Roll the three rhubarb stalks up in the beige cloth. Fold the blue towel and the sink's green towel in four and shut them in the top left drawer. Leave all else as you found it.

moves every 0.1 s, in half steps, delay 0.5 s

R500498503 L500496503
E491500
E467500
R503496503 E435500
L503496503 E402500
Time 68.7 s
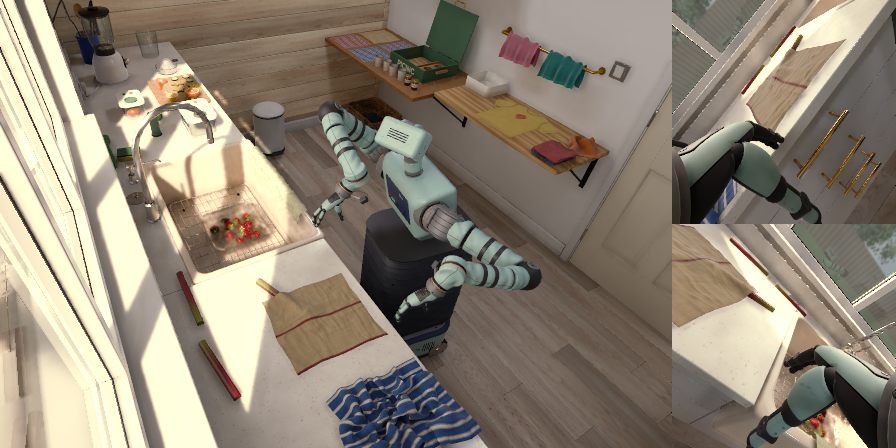C542 R508765546500600500407500464080t513490603i518589604m503590605e506699623 L574782461500600500593500536080t513510603i518411604m503411605e665759484

E379500
E368500
E372500
E390500
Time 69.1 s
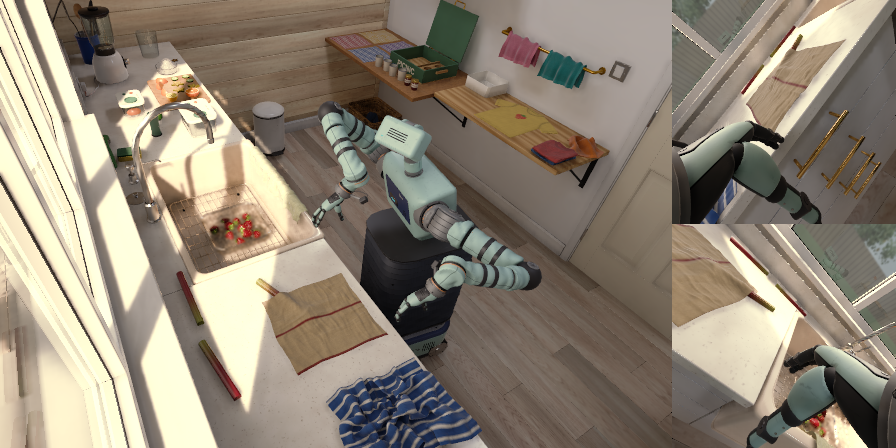C542 R508765546500600500407500464080t513490603i518589604m503590605e506699623 L574782461500600500593500536080t513510603i518411604m503411605e665758484

E421501
hold
hold
hold
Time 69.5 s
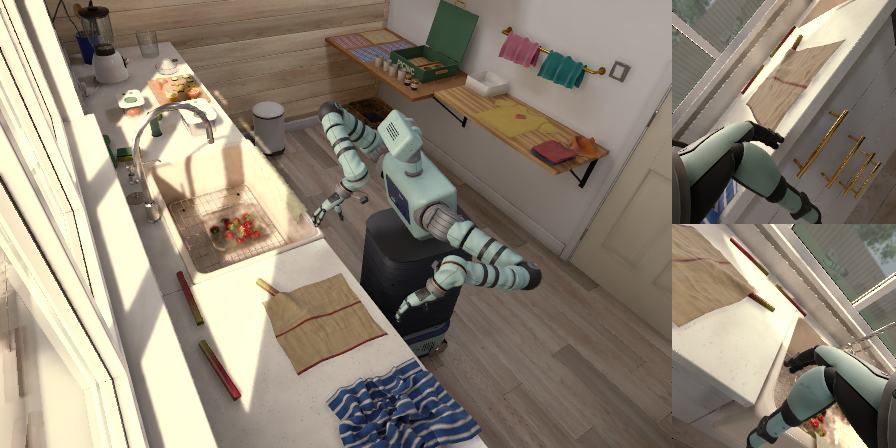C542 R508765546500600500407500464080t513490603i518589604m503590605e506699623 L574782461500600500593500536080t513510603i518411604m503411605e665758484

hold
hold
hold
hold
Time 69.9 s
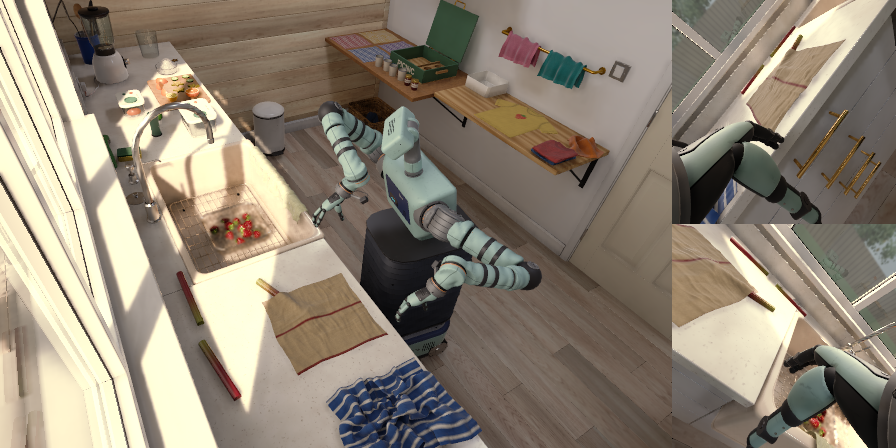C542 R508765546500600500407500464080t513490603i518589604m503590605e506699623 L574782461500600500593500536080t513510603i518411604m503411605e665758484

E504499
E520499
E548498
E580496
E609495
E633494
E648494
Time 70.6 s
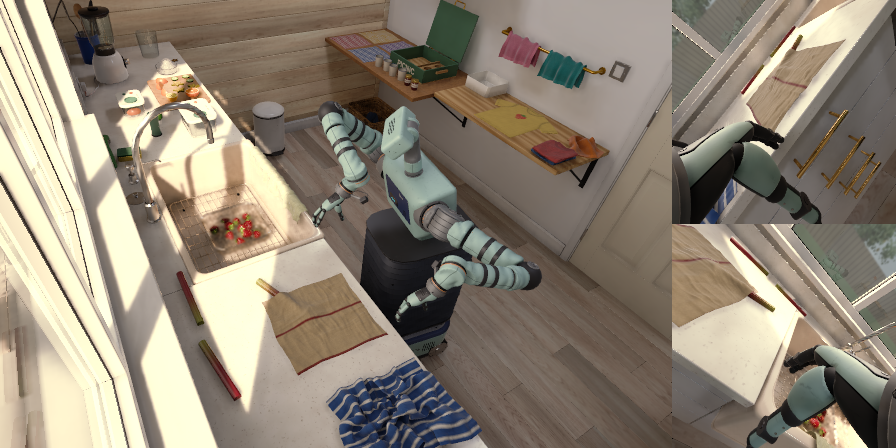C542 R508765546500600500407500464080t513490603i518589604m503590605e506699623 L574782461500600500593500536080t513510603i518411604m503411605e665758484

E654493
E649493
E635494
E612495
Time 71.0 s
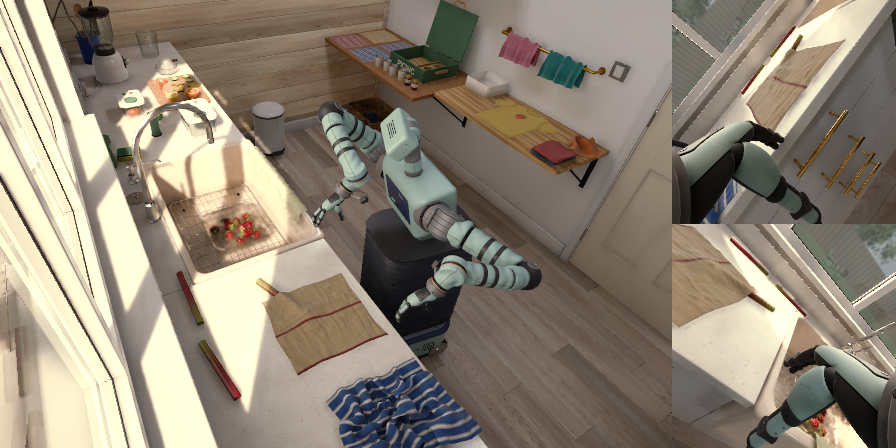C542 R508765546500600500407500464080t513490603i518589604m503590605e506699623 L574782461500600500593500536080t513510603i518411604m503411605e665758484

E582497
E548498
hold
hold
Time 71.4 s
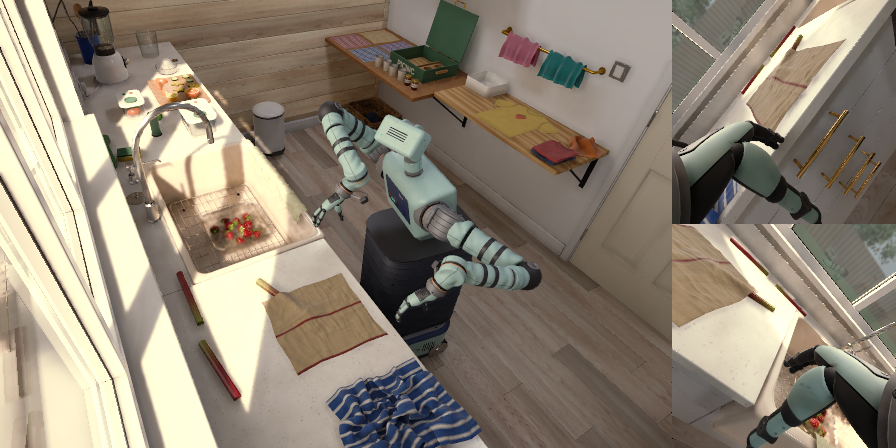C542 R508765546500600500407500464080t513490603i518589604m503590605e506699623 L574782461500600500593500536080t513510603i518411604m503411605e665758484

hold
hold
hold
hold
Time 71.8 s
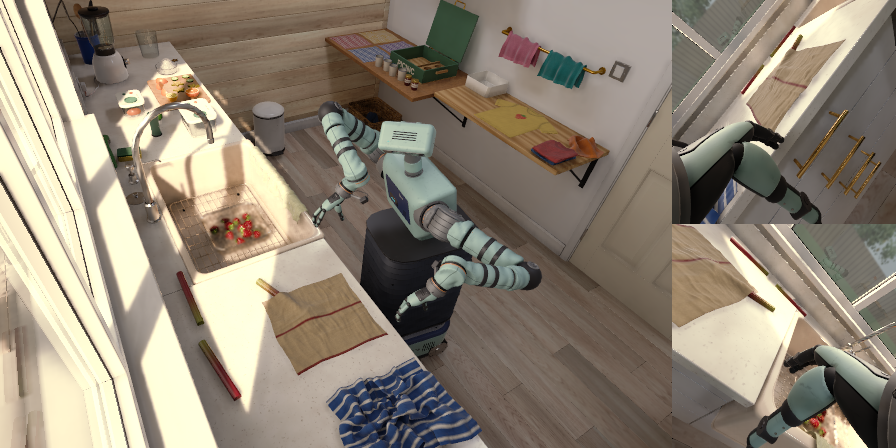C542 R508765546500600500407500464080t513490603i518589604m503590605e506699623 L574782461500600500593500536080t513510603i518411604m503411605e665758484

R490486513t500502501i500498501m500497500 L494466511t500498501i500502501m500503500
R477474524t500508501i500492501m500492500 L486434520t500492501i500508501m500508500
R469466531t500511501i500489501m500488500 L481418529t500489501i500511501m500512500
R466464533t500512500i500488500m500488500 L480414531t500488500i500512500m500512500e464466469
R464468534t500512500i500489500m500488500 L478424532t500488500i500511500m500512500e462474468
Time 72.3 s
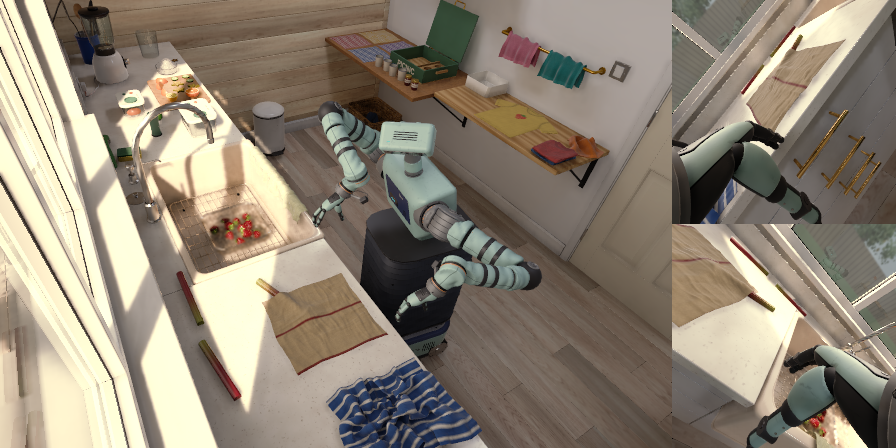C542 R508765546500600500407500464080t513490603i518589604m503590605e506699623 L574782461500600500593500536080t513510603i518411604m503411605e665758484

R464474534t500510501i500495501m500497500 L474440532t500490501i500505501m500503500
R464478534t500503500i500499500m500499500 L468458534t500497500i500501500m500501500
R463482536499500503500t500503500i500499500m500499500 L461472537499500503500t500497500i500501500m500501500
R460486539498500505500t501517498i500489499m500493499 L448478538498500505500t501483498i500511499m500507499e447478469
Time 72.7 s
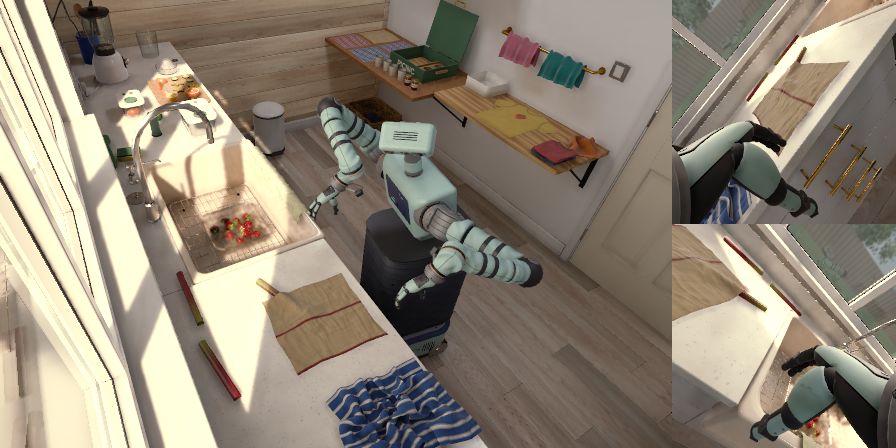C542 R502759552501600500407501464066t513500605i518578606m503579605e505698632 L570766467500600500593500536066t513500605i518422605m504421605e660750479

R458486540498500505500t500501500i500500499m500498500 L437480537498500505500t500499500i500500499m500502500e435478465
R455488539498500505500t500505500i500496500m500497500 L428482537498500505500t500495500i500504500m500503500
R454488542498500507500t499492500i500504500m500501500 L421486540498500507500t499508500i500496500m500499500
R455488544497500510500 L413486541497500510500
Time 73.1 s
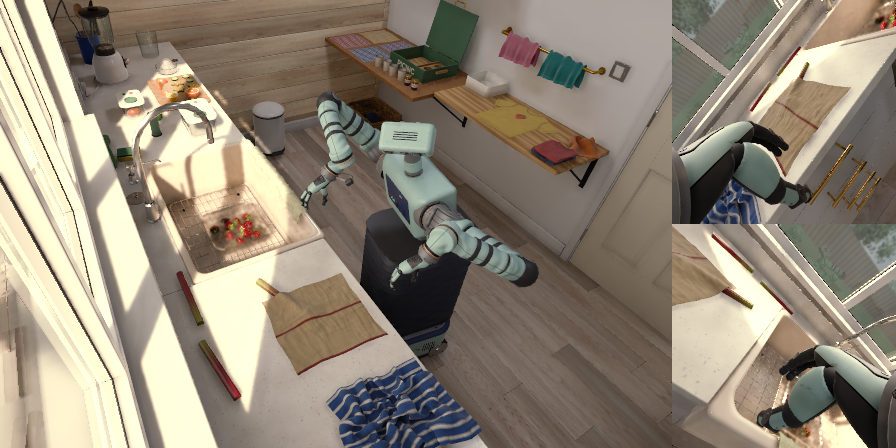C542 R493755559500600500407500464053t513508605i518573606m503574605e504698641 L563757474500600500593500536053t513492605i518427606m504426605e652742474

R455490544497500510500 L410486539495500510500
R452490542497502510500t500497500 L406486539495500510500
R452490542495502510500 L403488538496500512500
R456490541495500510500 L402490536496500512500
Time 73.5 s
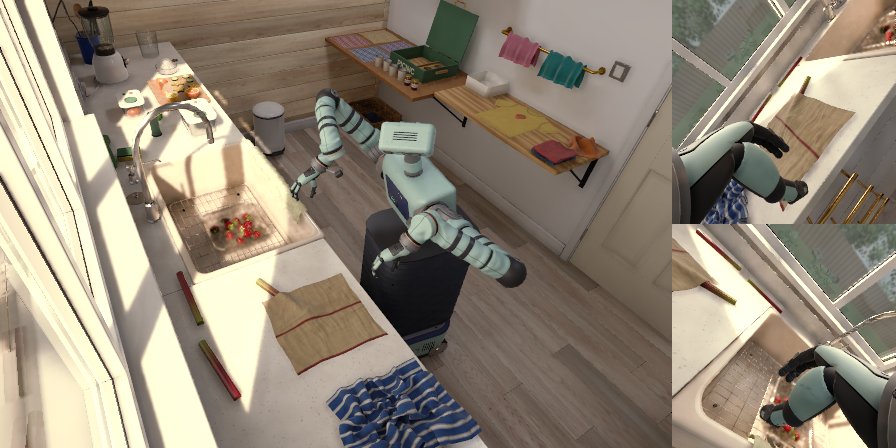C542 R483752567496600498407495464043t513513605i518569605m503570605e503700652 L547753481496600498593504536043t513487605i518431605m504430605e637735467

R458490540497500510500 L404490533496500512500
R460492539497500510500 L409490531496500512500
R463492536495500510500 L413490530496500512500
R466492533497500510500 L421492529495502510500e424490519
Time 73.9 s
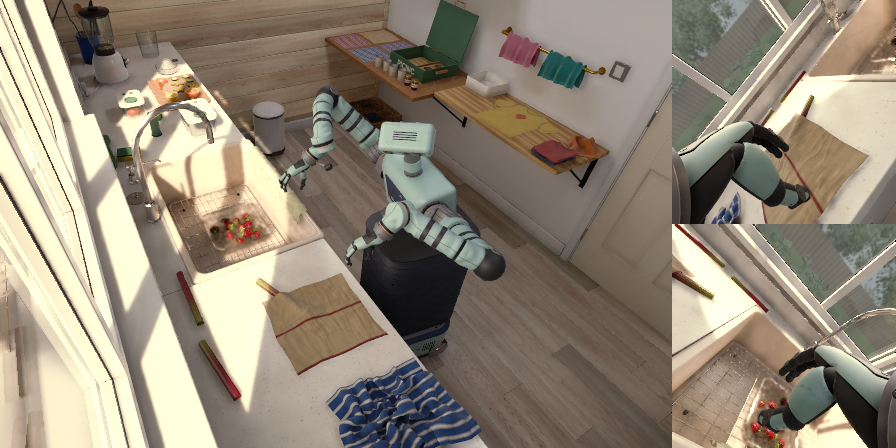C542 R471751576488599495407487465050t512508604i518571605m503571605e503703662 L525751490489599496593512536049t512491604i518429605m504429605e616725466

R467494530497500508500 L429492526495502510500
R472494526497500508500 L437492520497500510500
R478494521 L451494517
R488494513499500503500 L474494510498500505500
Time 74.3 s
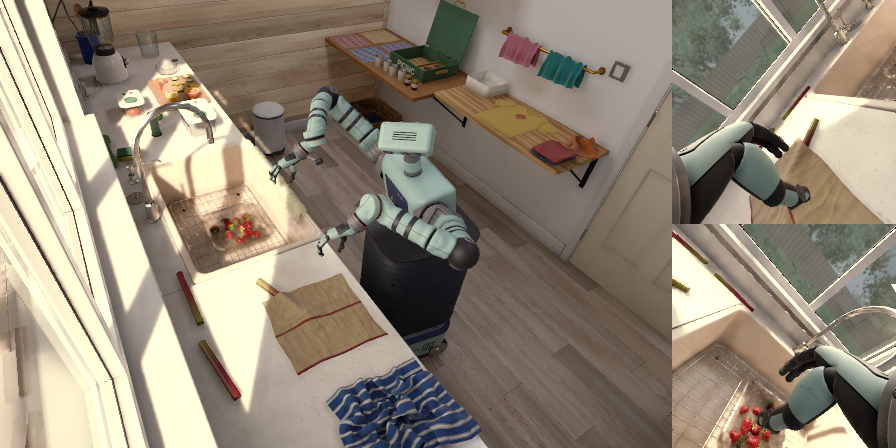C542 R462749584481598492409480465050t512508604i518571605m503571605e504707670 L504749497482598493591519536050t512492604i518429605m504429605e598719470

L494496502
hold
hold
R502496499
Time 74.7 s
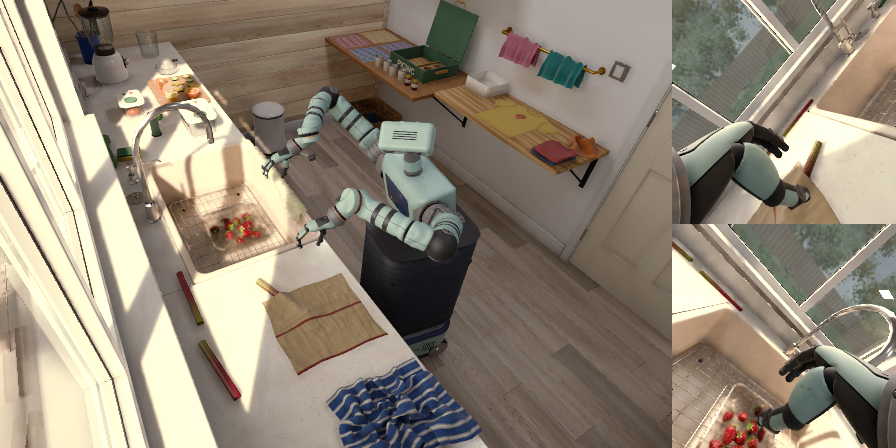C542 R455749590477597491410475465050t512508604i518571605m503571605e505710676 L489748502477597491591524535050t512492604i518429605m504429605e585717474

hold
L503496501
L503494501
hold
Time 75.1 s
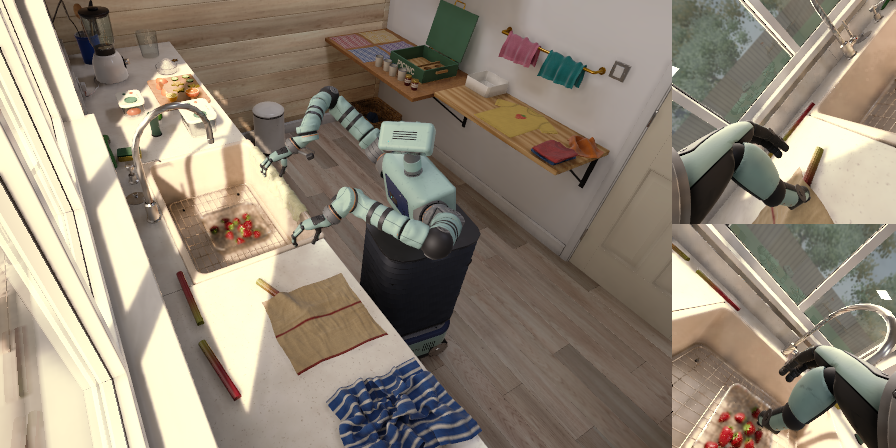C542 R454748591476597490410474465050t512508604i518571605m503571605e505710676 L488748502476596490590526534050t512492604i518429605m504429605e584717474

hold
hold
E492500
E470499
